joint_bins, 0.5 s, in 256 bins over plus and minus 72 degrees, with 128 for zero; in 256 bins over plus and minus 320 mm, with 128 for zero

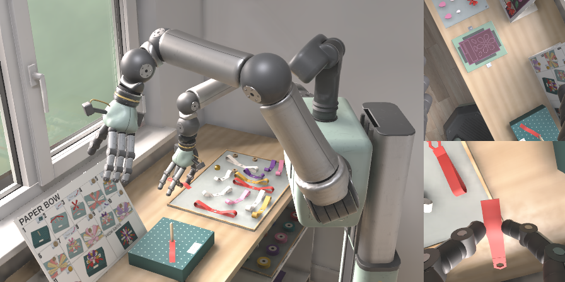R joints 106 72 -116 117 -77 -7 90, 445 -406 135, 9 -7 -99, 72 69 2, 14, tips 0 -18 145, 23 92 137, 0 15 147, -23 92 137. L joints 155 13 -132 86 -79 37 -94, 589 196 551, 37 23 -90, 52 -85 0, 126, tips 0 76 145, 23 -74 147, 0 -74 147, -23 -74 147. Torso joints 727. Base. Camera 339 1317 1167, 0 -89 -45, -100 0 -1

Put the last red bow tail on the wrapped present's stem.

128 115 133 145 132 132 72 0 128 128 128 128 128 128 128 128 128 128 128 128 128 128 128 129 128 127 129 255 128 128 128 128 128 128 128 128 128 128 128 128 129 128 128 128
